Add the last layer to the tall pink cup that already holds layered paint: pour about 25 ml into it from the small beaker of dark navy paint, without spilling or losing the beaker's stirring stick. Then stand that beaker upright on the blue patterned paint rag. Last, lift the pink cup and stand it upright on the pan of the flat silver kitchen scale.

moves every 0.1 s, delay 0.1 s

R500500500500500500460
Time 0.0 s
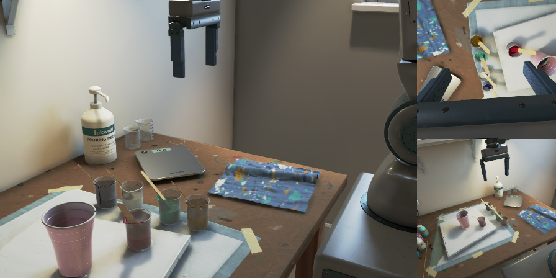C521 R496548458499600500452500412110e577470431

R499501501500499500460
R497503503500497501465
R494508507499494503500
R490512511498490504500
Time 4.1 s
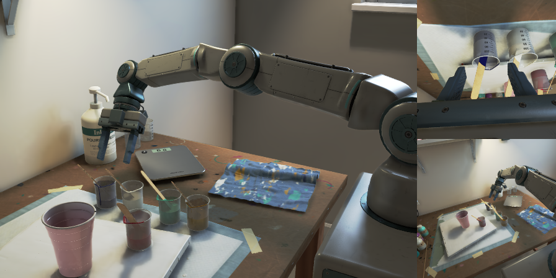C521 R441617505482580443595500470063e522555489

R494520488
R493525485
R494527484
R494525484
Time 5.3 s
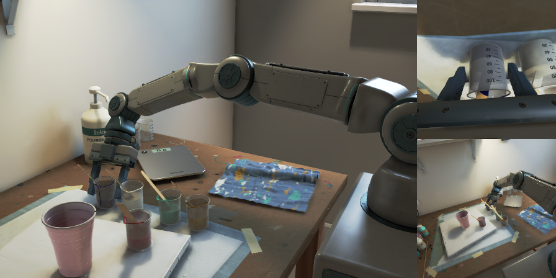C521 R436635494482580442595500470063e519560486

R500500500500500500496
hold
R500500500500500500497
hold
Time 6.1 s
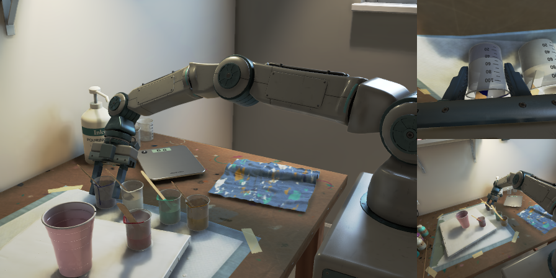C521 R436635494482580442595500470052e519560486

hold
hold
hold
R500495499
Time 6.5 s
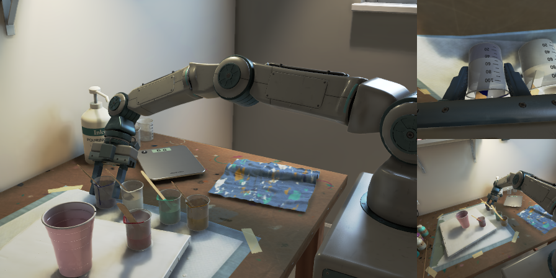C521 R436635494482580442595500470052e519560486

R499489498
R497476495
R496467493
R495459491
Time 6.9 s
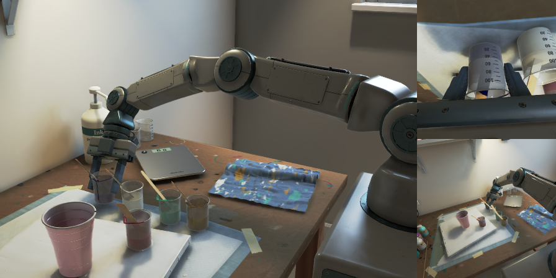C521 R436631493482580442595500470052e519556486

R495457490
R495455489500499500500
R495454487
R496457481
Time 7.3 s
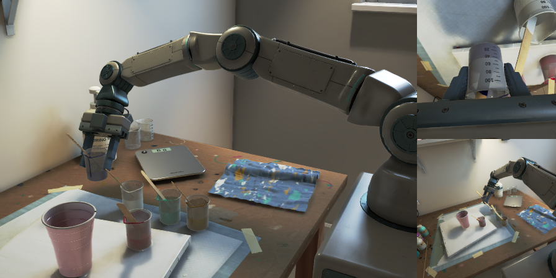C521 R434614489482580443595500470052e520544484

R498462474501500500500
R500473464504500500500
R500483457508500499500
R500489453512500498500
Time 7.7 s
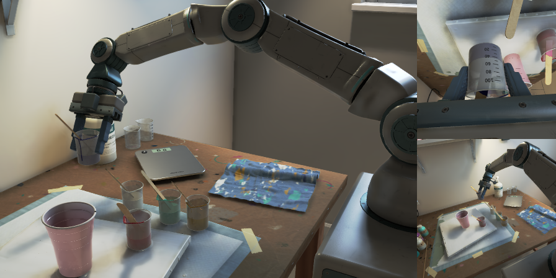C521 R433598476482582446596501471052e522529480

R499490454515500497500
R499490454516500497500
R498491455517500497500
R498492459516499498500
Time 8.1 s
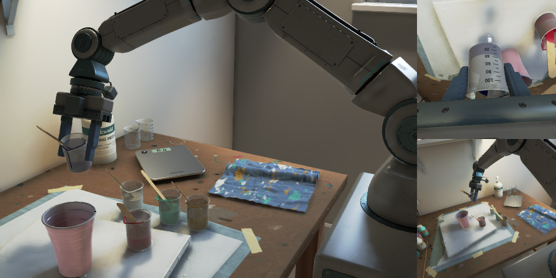C521 R433594457485592464596504471052e523513466

R498492465514499498500
R499494475509500498500
R500496484506500499500
R500498493
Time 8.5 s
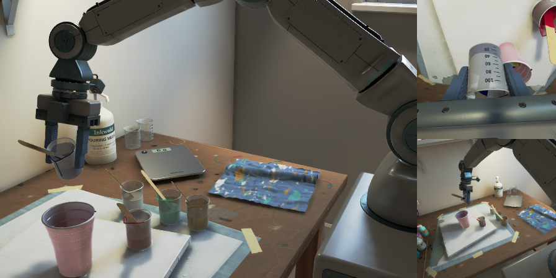C521 R432591444488597480596506472052e522505451

R500499498501500500500
hold
hold
hold
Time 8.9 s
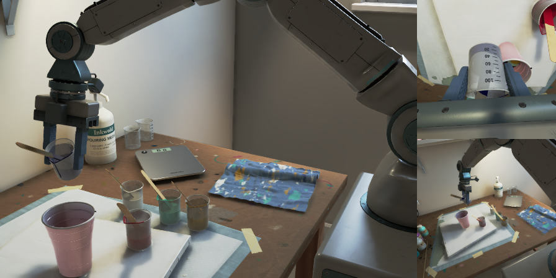C521 R432591443488598482596507472052e521505449

hold
hold
hold
hold
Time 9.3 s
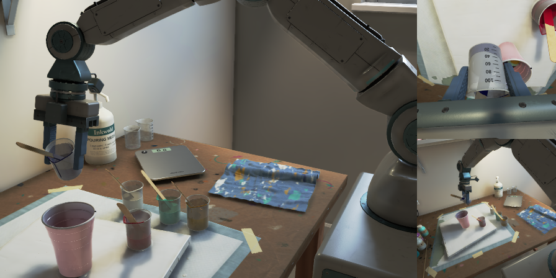C521 R432591443488598481596507472052e521505449

hold
hold
hold
R502501499502500500500
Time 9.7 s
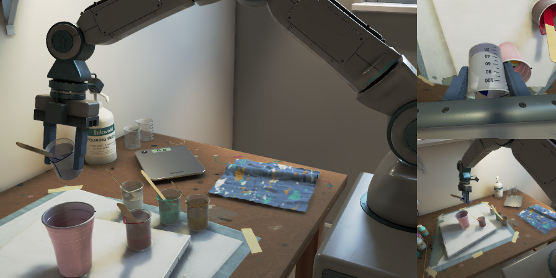C521 R432591443488598481596507472052e521505449

R504503498504500499500
R508506495508500499500
R511510493512501498500
R514512492516501498500
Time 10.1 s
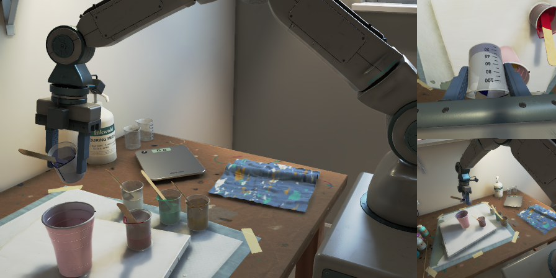C521 R434593442489599489596508473052e522503446

R514513492518500497500
R513512493518500497500
R511510495517500497500
R507508497517500497500
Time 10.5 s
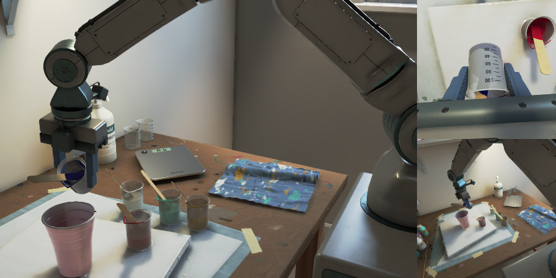C521 R439598439493599513596511474052e522500434

R504506499516500497500
R501504499515500498500e494507470
R500502500514500498500
R500501500513500498500
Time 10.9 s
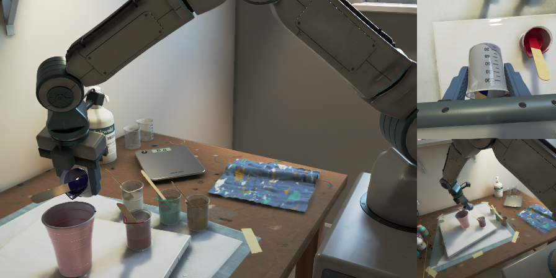C521 R441600439496594534596513477052e520502422

R500501500511500498500
R500499500510500499500
R501499499510500499500
R500499500510500499500
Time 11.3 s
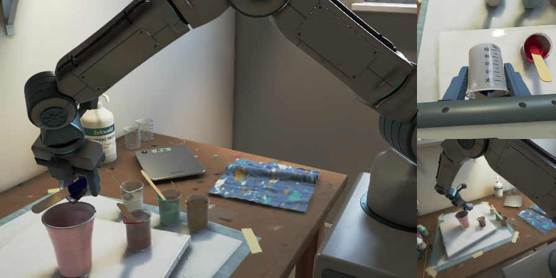C521 R441600439498587548597514479052e518505414

R500500500510500498500
R500500500510500498500
R500499499509500498500
R500498499507500499500
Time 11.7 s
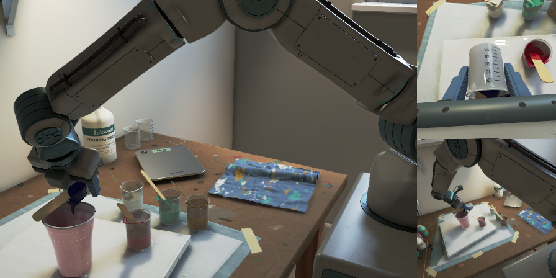C521 R441601438500580560597515481052e516509408

R501499500506500500500
hold
hold
hold
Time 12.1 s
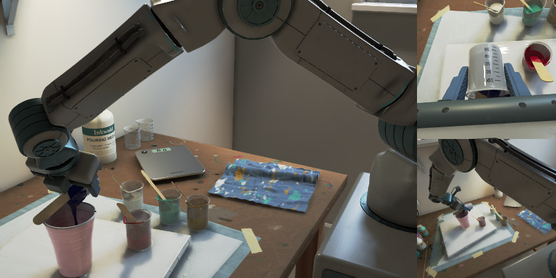C521 R441600438500576565597516482052e516511405

R500500500
hold
hold
R500499500501500499500
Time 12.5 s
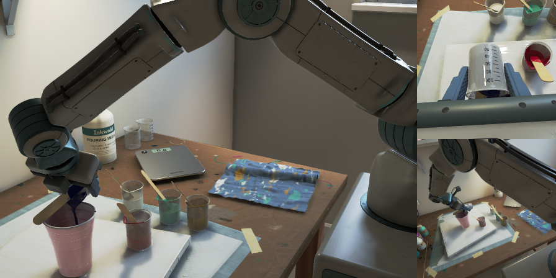C521 R441600438500576565597516481052e516511405

hold
hold
R500500500
hold
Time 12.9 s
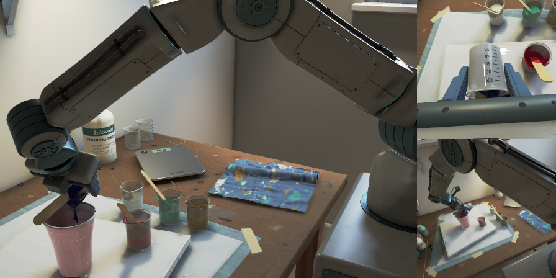C521 R441600438501575566597515482052e516511404

hold
hold
hold
hold
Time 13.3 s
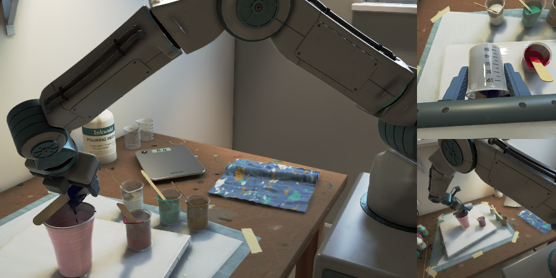C521 R441600438501575566597515482052e516511404

hold
hold
hold
hold
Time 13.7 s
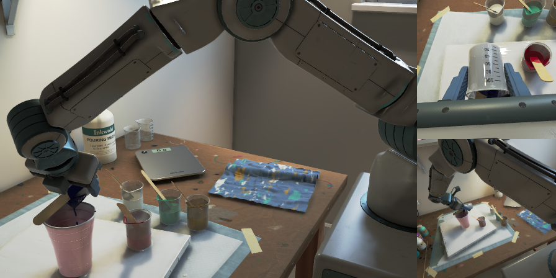C521 R441600438501575566597515482052e516511404

R500500500501500500500
hold
hold
R500499500
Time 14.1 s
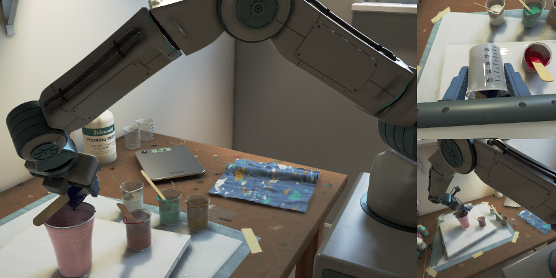C521 R441600438501575567597515482052e516512404

hold
hold
hold
hold
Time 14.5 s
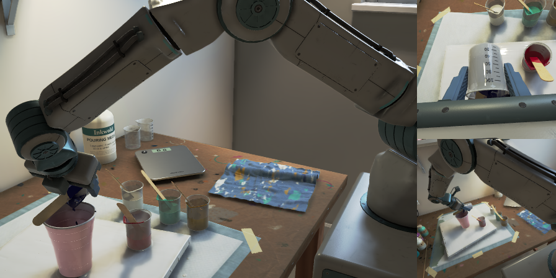C521 R441600438501575567597515482052e516512404

hold
hold
hold
hold
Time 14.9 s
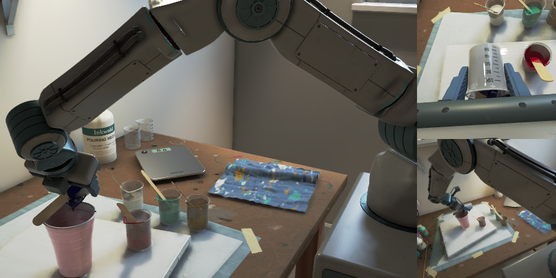C521 R441600438501575567597515482052e516512404

hold
R500500500501500500500
hold
hold
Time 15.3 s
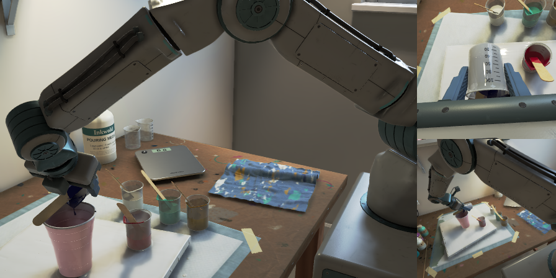C521 R441600438501574567597515482052e515512404

hold
hold
hold
hold
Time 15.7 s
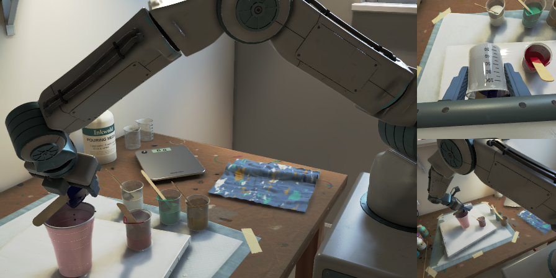C521 R441600438501574567597515482052e515512404

hold
hold
hold
hold
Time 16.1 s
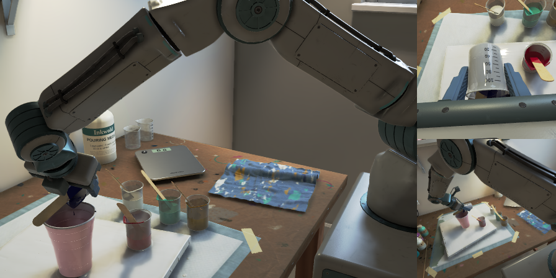C521 R441600438501574567597515482052e515512404

R500499500501500500500
hold
hold
hold
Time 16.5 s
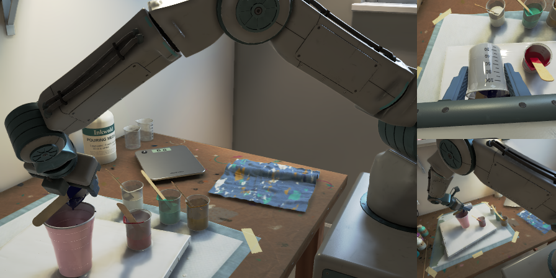C521 R441600438501573568597515482052e515512403

R500500500498500500500
R500500500495500501500
R500501501491500501500
R501501502488500502500
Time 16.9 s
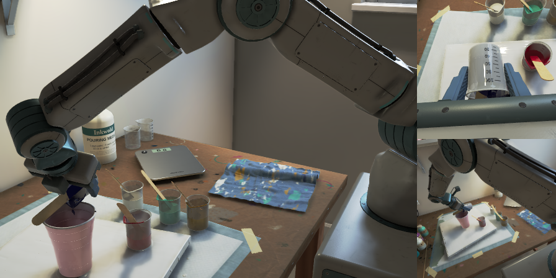C521 R441600438500576565597515481052e516511404

R501501502485500502500
R501501501484500503500
R500500501483500503500
R500499500482500503500
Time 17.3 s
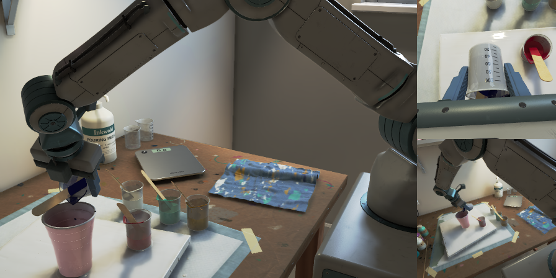C521 R441601438498588548597514478052e518506413

R499496498481500503500
R499493496481500503500
R499491495481500503500
R499490495480500503500
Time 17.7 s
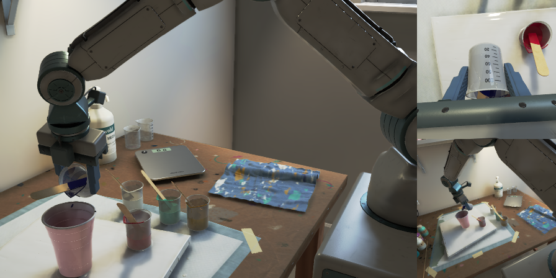C521 R440599437494597523596512475052e521501424

R500490495479500503500
R499491495479500503500
R499493495480500503500
R499497495480500503500
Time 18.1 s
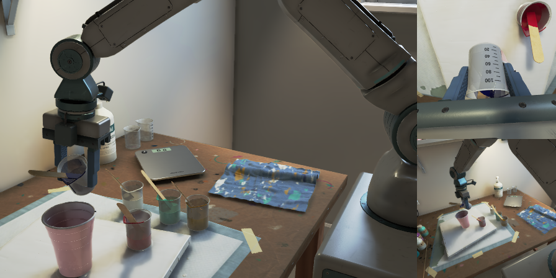C521 R440595435490599495596508472052e524498437

R500499495479500503500
R500499495479500503500
R499498496479500503500
R499498495480500503500
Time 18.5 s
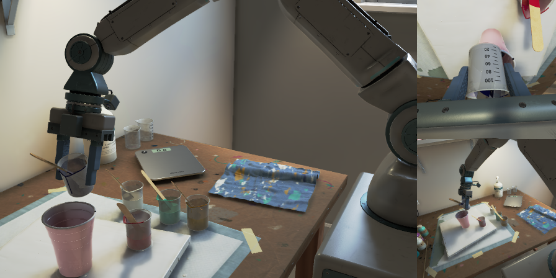C521 R440595433486593467595504471052e526500450

R499498496482500503500
R500498496484500503500
R500498498488500502500
R500499499493500501500
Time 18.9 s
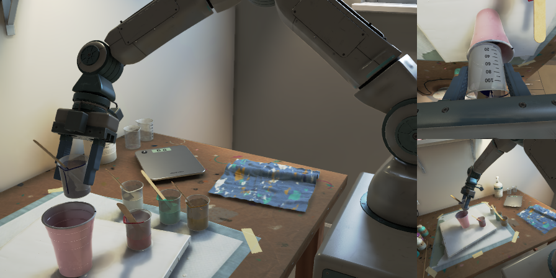C521 R440594431482582446595501470052e527505462

hold
R501500499499500500500
hold
hold
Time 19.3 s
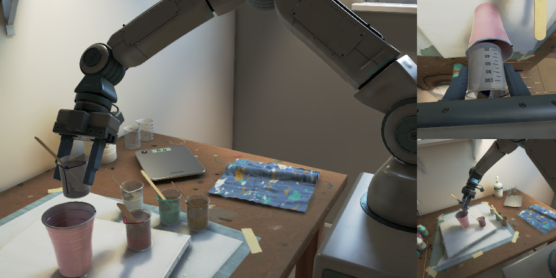C521 R440594431482580442595500470052e528506465

hold
hold
R503500504500502500500
R507499508500504500500
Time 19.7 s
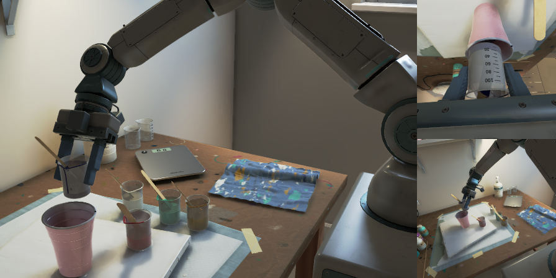C521 R440594431482580442595500470052e528506465

R515498514500508500500
R522497520500512500500
R529497527500515500500
R533497532500518500500
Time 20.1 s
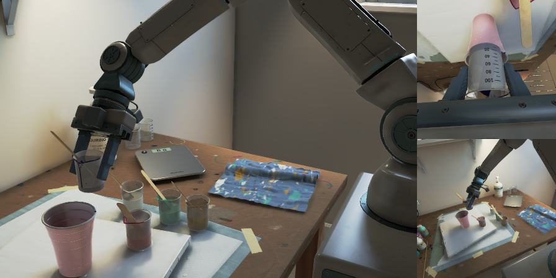C521 R446593438475580445591500458052e534501468

R535498534500519500500e538475504
R536499535500519500500e537477502
R537502535500519500500
R538504536500519500500
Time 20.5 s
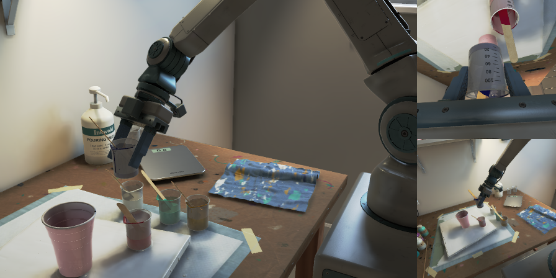C521 R461593452461580454576500435052e549491470

R539506537500519499500
R539508538500519499500
R539510538500519500500
R539511538500519500500
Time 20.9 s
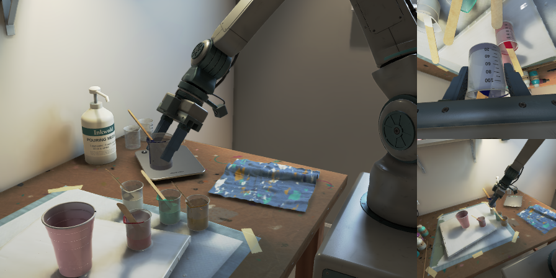C521 R477596467450580466555500417052e563486472

R540511539500520500500
R540511539500520500500
R540511539500519500500
R540510539500519500500e535503511
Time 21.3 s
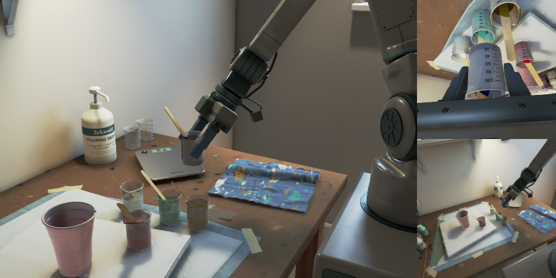C521 R493600483442580482530500405052e578485477

R540510539500519500500
R541511539500520500500
R541513539500519500500
R541515539500519500500
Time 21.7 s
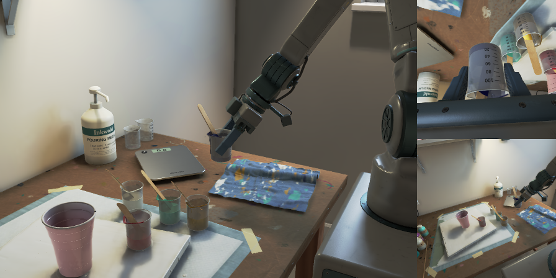C521 R510605499440580498503500400052e594488483

R539519537500517500500
R537526535500515500500
R531536529500510500500
R524543522500505500500e542559529
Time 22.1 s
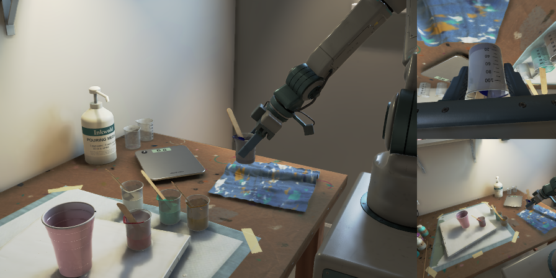C521 R525614514441580511481499402052e616500493

R516544515e531556525
R511539510e521548519
R505528505e512534513
R502517501e507522508
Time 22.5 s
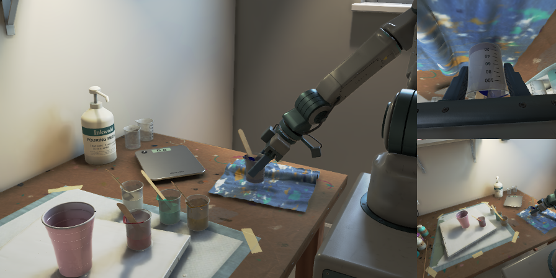C521 R532631519441580512479499402052e629522503

R500508500e503511504
R500503500500501500500e502503501
R500500500
hold
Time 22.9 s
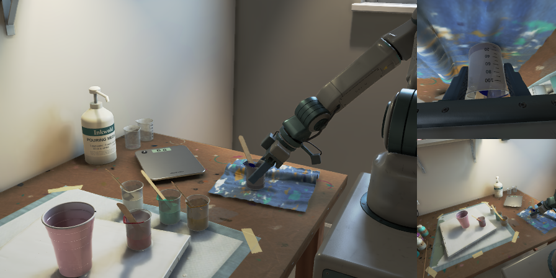C521 R532634520441580513478499402052e631528505

hold
hold
hold
R500501500
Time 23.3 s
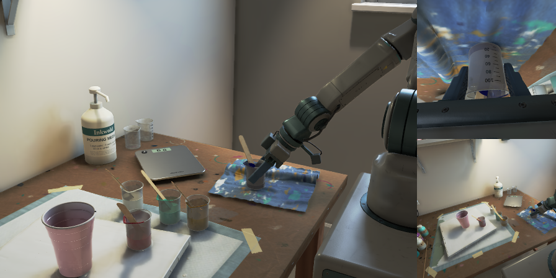C521 R532634519441580513478499402052e631528505

R500503500
R500504500
R500505500
R500505500
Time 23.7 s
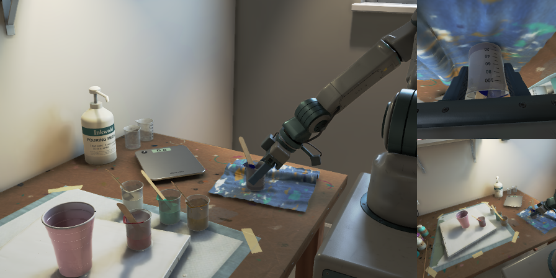C521 R532635520441580513478499402052e631529505

R500505500
R500500500
hold
hold
